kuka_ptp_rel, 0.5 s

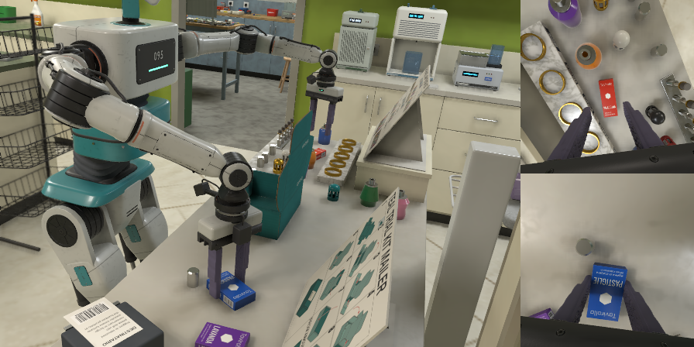R joints 97 51 -123 88 -84 63 -116, 492 -338 816, 0 0 -100, 50 87 0, 55. L joints 98 62 -108 57 99 -82 64, 503 560 912, 0 0 -100, -94 33 0, 58. Torso joints 368. Base. Camera 764 -1118 1415, -25 89 -38, 95 30 8

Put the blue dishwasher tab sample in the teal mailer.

R: PTP_REL {A1 5.06, A2 1.97, A3 1.87, A4 3.01, A5 1.33, A6 5.83, A7 0.17}
R: GRIP(43.8)
